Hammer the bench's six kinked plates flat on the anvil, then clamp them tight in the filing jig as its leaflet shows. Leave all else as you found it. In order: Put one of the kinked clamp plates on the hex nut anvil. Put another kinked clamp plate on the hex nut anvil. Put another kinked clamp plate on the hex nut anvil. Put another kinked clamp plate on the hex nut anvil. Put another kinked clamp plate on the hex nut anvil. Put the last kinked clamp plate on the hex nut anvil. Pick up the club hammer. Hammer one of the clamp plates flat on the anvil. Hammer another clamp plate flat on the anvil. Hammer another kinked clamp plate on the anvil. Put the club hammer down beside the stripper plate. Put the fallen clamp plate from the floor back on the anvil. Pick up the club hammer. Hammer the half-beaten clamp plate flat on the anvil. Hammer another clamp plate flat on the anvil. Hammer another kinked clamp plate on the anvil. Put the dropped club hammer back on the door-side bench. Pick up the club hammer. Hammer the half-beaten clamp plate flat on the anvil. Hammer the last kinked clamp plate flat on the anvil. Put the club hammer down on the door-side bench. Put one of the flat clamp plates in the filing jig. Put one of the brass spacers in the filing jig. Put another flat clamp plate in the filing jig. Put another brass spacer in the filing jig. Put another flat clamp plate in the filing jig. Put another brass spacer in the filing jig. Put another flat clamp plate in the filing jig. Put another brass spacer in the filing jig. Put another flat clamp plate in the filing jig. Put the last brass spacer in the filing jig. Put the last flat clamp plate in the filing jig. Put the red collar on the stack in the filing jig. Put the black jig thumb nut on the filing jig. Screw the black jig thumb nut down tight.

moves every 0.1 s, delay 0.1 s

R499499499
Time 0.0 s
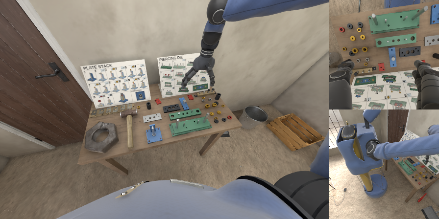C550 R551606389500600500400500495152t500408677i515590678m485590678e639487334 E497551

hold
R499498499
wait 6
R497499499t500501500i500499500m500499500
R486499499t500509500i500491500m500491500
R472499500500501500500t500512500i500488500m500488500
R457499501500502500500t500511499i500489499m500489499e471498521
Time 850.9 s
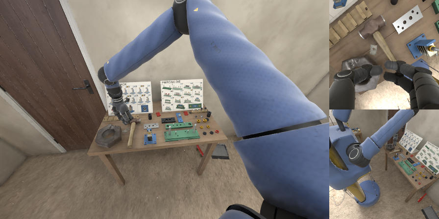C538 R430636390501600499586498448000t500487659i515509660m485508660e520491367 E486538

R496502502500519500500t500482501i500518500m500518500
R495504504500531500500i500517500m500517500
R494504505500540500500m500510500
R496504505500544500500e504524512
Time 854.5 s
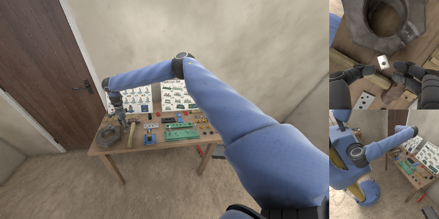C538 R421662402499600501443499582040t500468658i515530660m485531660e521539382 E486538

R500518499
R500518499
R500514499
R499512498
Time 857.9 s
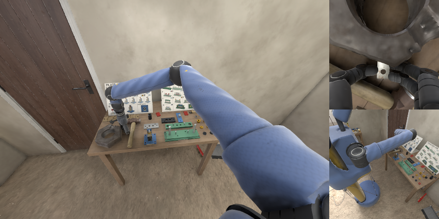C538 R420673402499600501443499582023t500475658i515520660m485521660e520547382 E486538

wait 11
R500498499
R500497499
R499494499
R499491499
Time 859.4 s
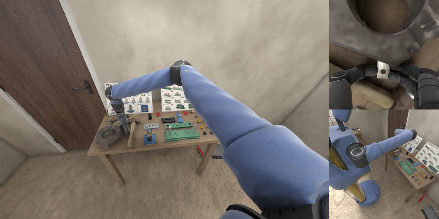C538 R421672402499600501443499582023t500475659i515520660m485520661e520546382 E486538

R499488498
R500486498
R500480499
R499473499
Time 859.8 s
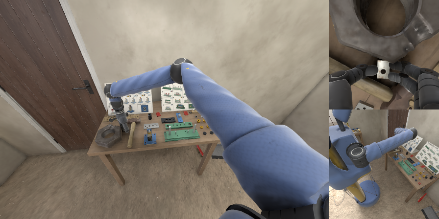C538 R421665402499600502443498582023t500475659i515520660m485520661e521543382 E486538

R499466499500499500500e500480498
R499462499500498500500e499475497
R500460499500494499500
R501460498499489499500e500466494
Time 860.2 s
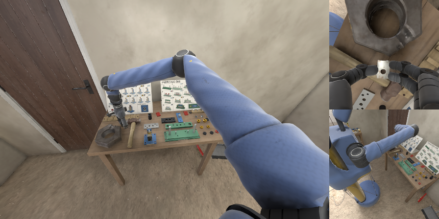C538 R421652402499600502440498580023t500475659i515520660m485520661e523532381 E486538

R508464495499483500500e505459493
R517469491500479500500e516463495
R527479486500479500500e526475499
R533489484500481500500
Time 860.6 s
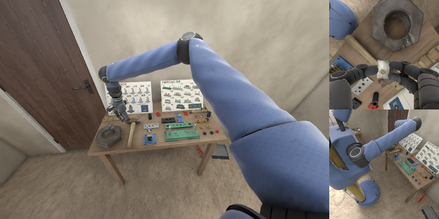C538 R427639399499600502421498561023t500475659i515520660m485520661e530517380 E486538

R534495484499481500500
R534498483499480500500
R534499483499480499500m500496498
R535499483500480499500e529490499
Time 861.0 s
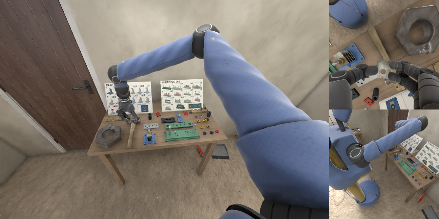C538 R442638392498600501407498536023t500475659i515520660m485520661e544513380 E486538

R534499483500481500500e532495500
R534499482499482500500e536502502
R535499482499483499500
R535499483500483499500
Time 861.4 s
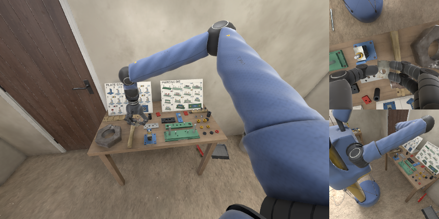C538 R456639385498600500401498510023t500475659i515520660m485520661e558511380 E486538

R533499483500485499500
R532499484499488500500
R527502487499491500500e525499497
R521506490500493499500
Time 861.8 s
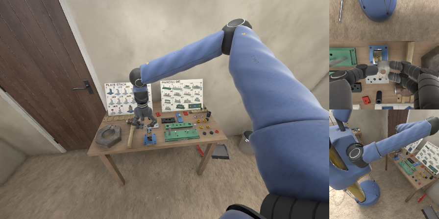C538 R470639379498600500400498491023t500475659i515520660m485520661e570509379 E486538

R511510493500496499500
R504511496
R501507498
R500501499
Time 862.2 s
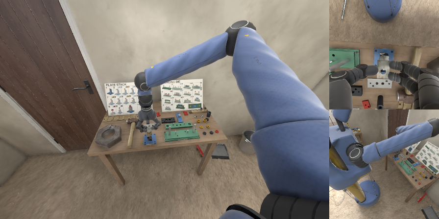C538 R473643377498600500401498488023t500475659i515520660m485520661e572511379 E486538

hold
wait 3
R498499499
hold
hold
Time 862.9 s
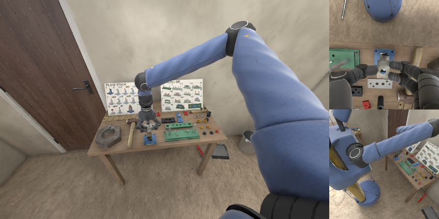C538 R473643378498600500401498488023t500475659i515520660m485520661e572511379 E486538

hold
R499501498
R498505498
R498509498
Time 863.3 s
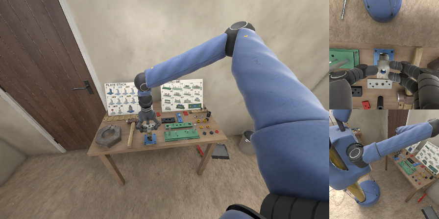C538 R473644377498600500401498488023t500475659i515520660m485520661e571512380 E486538

R498511499
R499511499
R500511499
R500508499
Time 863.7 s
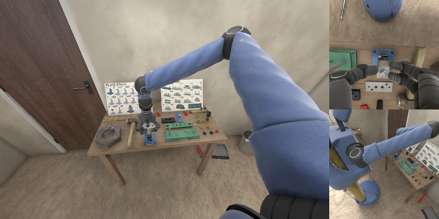C538 R472650377498600500401498488023t500475659i515520660m485520661e570516381 E486538

R499505499
hold
hold
hold
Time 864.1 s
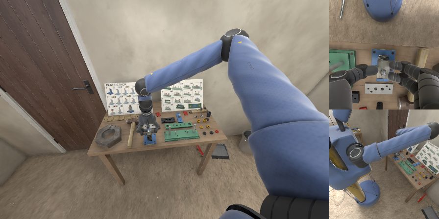C538 R472651377498600500401498488023t500475659i515520660m485520661e570517381 E486538

Rt500502499i500499500m500498499
Rt500500499i500499500m500499500
Rt500498500i500502500m500502500
Rt500497500i500503500m500503500
Rt500494500i500507500m500508500
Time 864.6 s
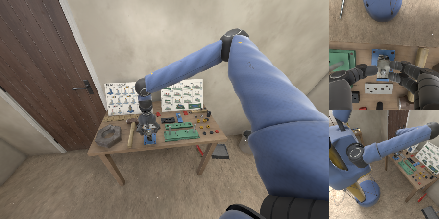C538 R472651377498600500401498488026t500473659i515522661m485522661e570517381 E486538

Rt500497500m500506500
R500499498t500499500
hold
Rt500501500
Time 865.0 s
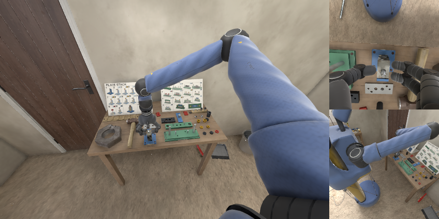C538 R472651377498600500401498488034t500471659i515527661m485527661e570517381 E486538

R499499499
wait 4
R499490499e501493498
R499475499e503482494
R507463500500498500500
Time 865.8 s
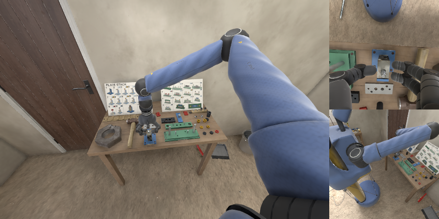C538 R472649377498600500401498488034t500471659i515527661m485527661e571513380 E486538

R520461501500495500500
R537470505500491500500
R550485508500487500500e550491486
R557497509500483499500e554496485
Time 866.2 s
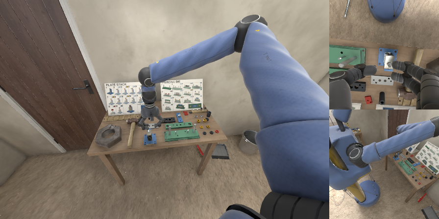C538 R483635379498600500402498478034t500471659i515527661m485527661e587505375 E486538

R558500509500480499500e553501484
R559500509500478499500e554502481
R558499508500477499500e553501479
R558499508500476499500e551502477
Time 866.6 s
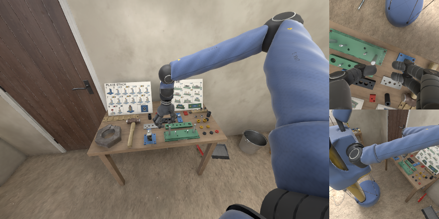C538 R508636383498600499413498451034t500471659i515527661m485527661e609505366 E486538

R559499509500474499500e551503475
R560499509500473499500e550504473
R559499509501473499500e547506472
R558499508501473499500e544508472
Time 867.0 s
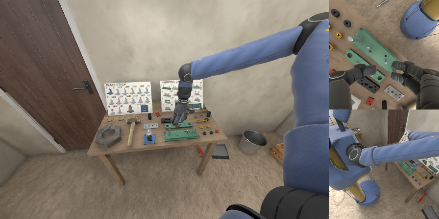C538 R532636387498600498437497422034t500471659i515527661m485527661e630507355 E486538

R558499508500472499500e542509471
R559499509500472499500e540510470
R559499509501474499500e537511470
R559499509501475499500e537512469
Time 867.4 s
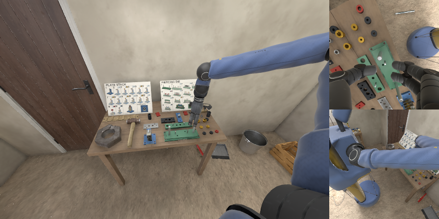C538 R557636391498600498473498404034t500471659i515527661m485527661e648510342 E486538

R559499509501475499500e536520470
R559499509501477499500e535529471
R559499509501479498500
R558499509501481498500
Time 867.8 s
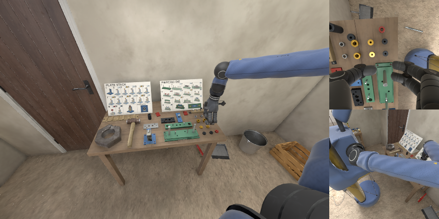C538 R582637395498600498507498400034t500471659i515527661m485527661e663520328 E486538

R558500509501483498500
R547510507500487499500e516516482
R530526505500493499500e507513494
R514536503e502517503
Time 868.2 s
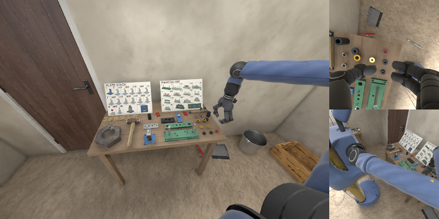C538 R603640399499600498529498404034t500471659i515527661m485527661e670527320 E486538

R504538501e500522507
R500532499501500499500e500522506
R499524499e501518503
R499513499e502515501
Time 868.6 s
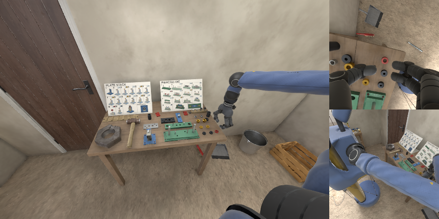C538 R606656399500600498530498405034t500471659i515527661m485527661e670535322 E486538

R499505499
hold
hold
hold
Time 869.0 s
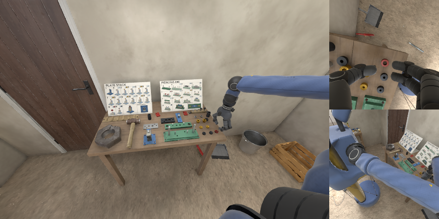C538 R606659399500600498530498405034t500471659i515527661m485527661e671537323 E486538

hold
R498509497t500501500i500499499m500499499
R496519495
R497526496e499515504
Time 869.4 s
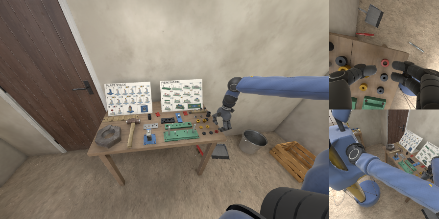C538 R605663398500600498530498405033t500472659i515527660m485527660e670539324 E486538

R499525498e499517504
R500522498e500517503
R499515499e500515502
R499508498e501510500
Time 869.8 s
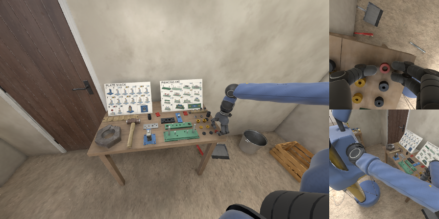C538 R605673398500600498530498405032t500472659i515526660m485527660e670544325 E486538

Re501505499
hold
hold
Rt500504500i500496500m500496500
Ri500495500m500495500
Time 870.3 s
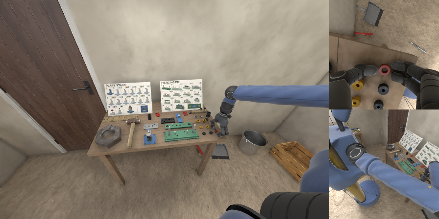C538 R605674398500600498530498405031t500473659i515526660m485526660e670546325 E486538

Rt500504500
Rt500503500i500495500m500495500
Rt500503500i500495500m500495500
Rt500503500i500495500m500495500
